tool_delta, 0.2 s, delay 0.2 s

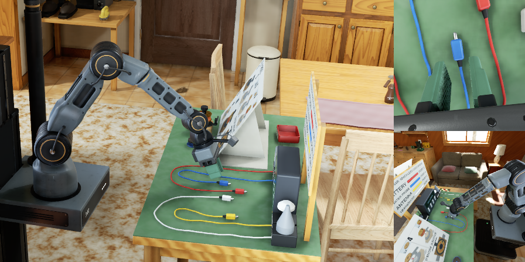R 116 1011 1876, 42 91 -7, -18 0 -98, 26. Base. Camera 1056, 2 42 91, 100 -5 0

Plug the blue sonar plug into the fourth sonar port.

R504499525 B500500500
